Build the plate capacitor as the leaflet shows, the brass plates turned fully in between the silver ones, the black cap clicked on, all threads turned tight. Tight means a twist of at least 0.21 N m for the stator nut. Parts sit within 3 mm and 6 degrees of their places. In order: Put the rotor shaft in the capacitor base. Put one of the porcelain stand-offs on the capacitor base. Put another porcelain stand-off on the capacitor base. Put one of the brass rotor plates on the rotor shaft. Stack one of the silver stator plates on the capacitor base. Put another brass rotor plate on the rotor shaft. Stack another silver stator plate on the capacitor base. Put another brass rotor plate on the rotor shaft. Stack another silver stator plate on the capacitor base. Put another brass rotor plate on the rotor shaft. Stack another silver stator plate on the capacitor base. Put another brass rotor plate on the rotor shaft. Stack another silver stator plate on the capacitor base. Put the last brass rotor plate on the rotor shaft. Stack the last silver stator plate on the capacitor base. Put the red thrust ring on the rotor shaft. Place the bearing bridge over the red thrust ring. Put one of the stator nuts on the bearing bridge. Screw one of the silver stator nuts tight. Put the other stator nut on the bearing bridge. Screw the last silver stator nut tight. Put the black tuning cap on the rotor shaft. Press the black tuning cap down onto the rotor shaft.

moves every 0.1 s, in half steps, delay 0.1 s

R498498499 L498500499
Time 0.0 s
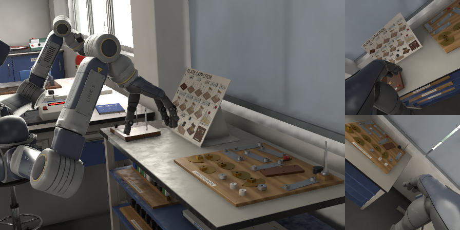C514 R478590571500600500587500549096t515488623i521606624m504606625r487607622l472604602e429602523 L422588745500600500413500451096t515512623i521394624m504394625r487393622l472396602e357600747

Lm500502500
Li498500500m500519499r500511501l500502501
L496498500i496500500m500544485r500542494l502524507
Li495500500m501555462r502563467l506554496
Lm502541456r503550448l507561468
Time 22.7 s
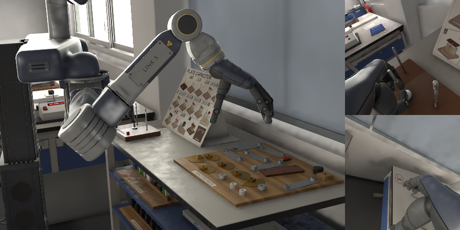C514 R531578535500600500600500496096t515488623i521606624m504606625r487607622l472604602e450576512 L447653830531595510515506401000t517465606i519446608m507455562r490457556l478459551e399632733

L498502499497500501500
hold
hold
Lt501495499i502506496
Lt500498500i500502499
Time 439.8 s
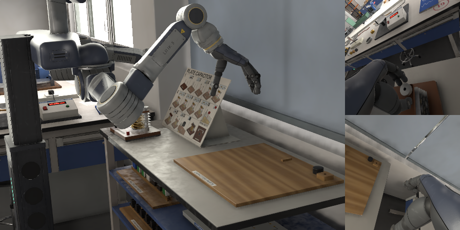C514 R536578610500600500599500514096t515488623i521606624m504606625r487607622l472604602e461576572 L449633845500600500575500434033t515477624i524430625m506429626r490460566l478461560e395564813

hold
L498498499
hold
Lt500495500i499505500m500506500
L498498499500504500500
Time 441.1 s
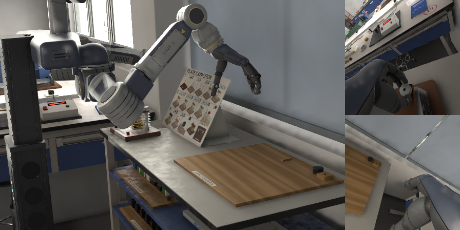C514 R536578610500600500599500514096t515488623i521606624m504606625r487607622l472604602e461576572 L449633845499600500564500423021t516471624i523434625m506436625r490460564l479461557e392563813

L498498499501598498500t500490497i499505499m500506498r500500497l500500498e411480483
L498498499500606500500t500489497i499504499r500500497l500500498
L498498499500602500500r500500497l500500498e412492473
L500498500499594497500t500488497i499505499m500506498l500499498
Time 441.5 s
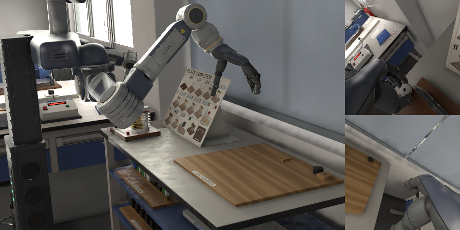C514 R536578609500600500599500514096t515488623i521606624m504606625r487607622l472604602e461576572 L449633845499600500501500400021t516471624i524435625m506436625r490460560l479461555e374560810

L500498500499586497500t500486496i499506498m500507497r500499497l500499498e442490473
L499498497499576497500
L499498497501570498500t500485495i499507498m500508497l500499499
L500498500501566498500r499499499l500499499
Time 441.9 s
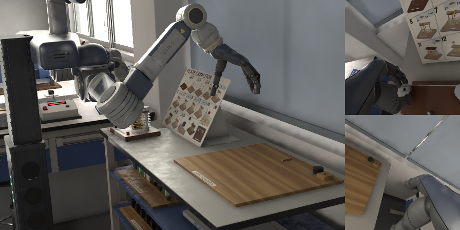C514 R536578610500600500599500514096t515488623i521606624m504606625r487607622l472604602e461576572 L449633845499600499440499420020t516471624i523435625m506436625r490459557l479460552e361558804

L500498500501564498500e482540497
L499498497500566500500
L499498497500566500500r500498499e499562506
L499498497500570500500
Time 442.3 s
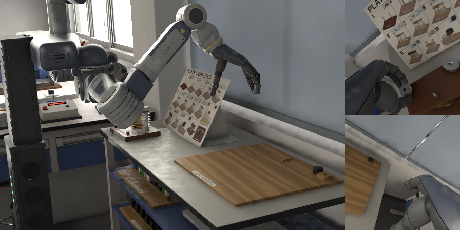C514 R536578610500600500599500514096t515488623i521606624m504606625r487607622l472604602e461576572 L449633845499600500410499457020t516471624i523436625m506436625r490458556l478459551e356567803

L499498497500580500500e535552520
L499498497500590500500
L499498497500600500500e578528531
L499498497500606500500
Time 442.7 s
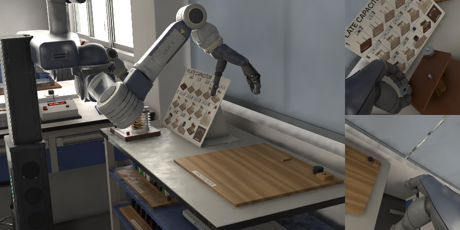C514 R536578610500600500599500514096t515488623i521606624m504606625r487607622l472604602e461576572 L449633845499600500401499515020t516471624i523436625m506436625r490457556l478459551e362579807

L499498497500606500500e618494534
L499498497500600500500t499485496
L497498497500562500500
L497496497502522501500
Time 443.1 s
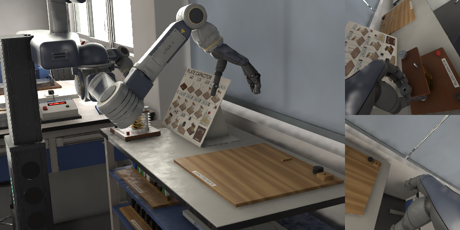C514 R536578610500600500599500514096t515488623i521606624m504606625r487607622l472604602e461576572 L449633846501600500440501580020t516471624i523436625m506437625r490457556l478459551e386580813

hold
hold
L499498497499498502500t499488497i500504499m500505498
L499498497499494502500t500496499i500501499m500502499
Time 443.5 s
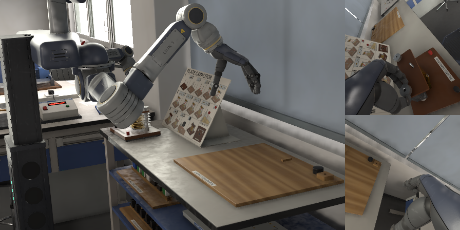C514 R536578610500600500599500514096t515488623i521606624m504606625r487607622l472604602e461576572 L449633845501600500448500585020t515472624i523436625m506437625r490457556l478459551e389580814

L499498497500490500500t500501500i500499500m500499500
L498498499500482500500t500502500i500498500m500498500
L498498499502450501500t501503500i500496500m500497500e439502491
L496500498502418501500t501503500m500497500
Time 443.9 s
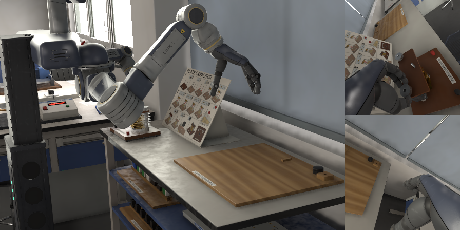C514 R536578610500600500599500514096t515488623i521606624m504606625r487607622l472604602e461576572 L449633845500600499441500581024t515474624i524435625m506435625r490457556l478459551e386580813

L494498498500404500500e391500470
L496496498501400498500t500501500m500497500r500501502l500501502
L498498499501402498500i500499501m500497500r500502506l500501503e417480466
L500498500501406498500i500498501r500501504l501503504e439454474
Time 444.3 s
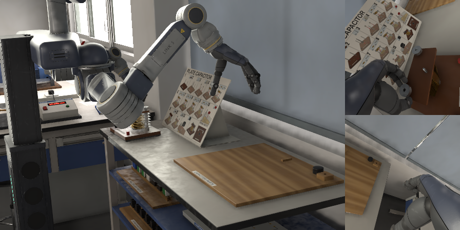C514 R536578610500600500599500514096t515488623i521606624m504606625r487607622l472604602e461576572 L449633845499600500404499527030t516477624i524432625m506432625r490457556l478459551e365580808

L500498500501416498500r500503504l501501505e461426479
L499498497501426498500r500502504
L498498499500432500500l500500503
L498498499500438500500
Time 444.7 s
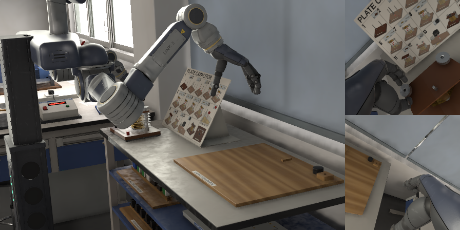C514 R536578610500600500599500514096t515488623i521606624m504606625r487607622l472604602e461576572 L449633845500600500407500464032t515477624i524430626m506430625r490461562l479461557e356566804

L499500497500440500500r500500502l500500502e523452501
L499500497500440500500e512500507
L498498499500432500500r500499501e511538516
L497498501500418500500r500499501e529540523
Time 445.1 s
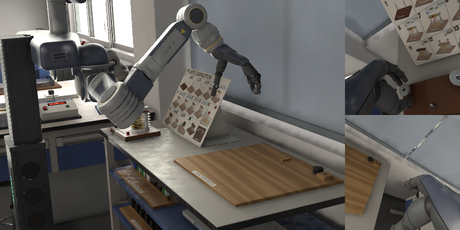C514 R536578610500600500599500514096t515488623i521606624m504606625r487607622l472604602e461576572 L449633845499600499432499426032t515477624i524430626m506430625r490461565l478461559e360556804

L499498502503408499500
L500500500502402501500e584500532
L500500500500400500500
L498498499499400502500e598508525
